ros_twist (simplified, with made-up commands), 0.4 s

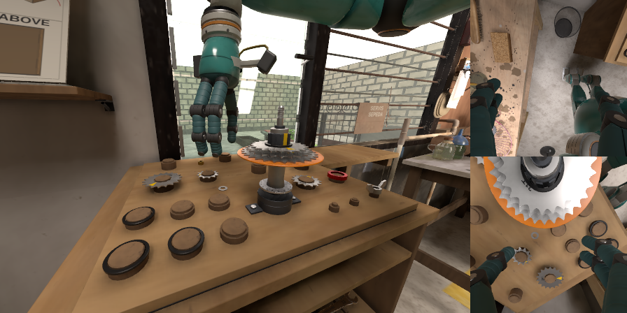R 434 -167 128, -1 2 -100, -70 72 2, 93, tips 0 -57 146, 12 53 147, -12 52 146. L 301 367 361, 0 0 -100, 0 -100 0, 126, tips 0 75 145, 12 -74 147, -12 -74 147. Base. Head -30 16. Camera 179 -47 178, 83 -48 -27, -50 -87 0

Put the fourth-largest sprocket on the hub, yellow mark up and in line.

right_twist: {linear: {x: 0.173, y: 0.176, z: -0.089}, angular: {x: 0.00, y: 0.05, z: -0.34}}
right_gripper: {position: 0.083}
right_thumb: {thumb_x: 0.000, thumb_y: 0.008, thumb_z: 0.003}
right_index: {index_x: 0.000, index_y: -0.012, index_z: 0.000}
right_middle: {middle_x: 0.000, middle_y: -0.010, middle_z: 0.001}
left_twist: {linear: {x: 0.000, y: 0.000, z: 0.000}, angular: {x: 0.00, y: 0.00, z: 0.00}}
left_gripper: {position: 0.126}
left_thumb: {thumb_x: 0.000, thumb_y: 0.000, thumb_z: 0.000}
left_index: {index_x: 0.000, index_y: 0.000, index_z: 0.000}
left_middle: {middle_x: 0.000, middle_y: 0.000, middle_z: 0.000}
cmd_vel: {linear: {x: 0.000, y: 0.000}, angular: {z: 0.000}}
head: {pan: 0.00, tilt: 0.00}
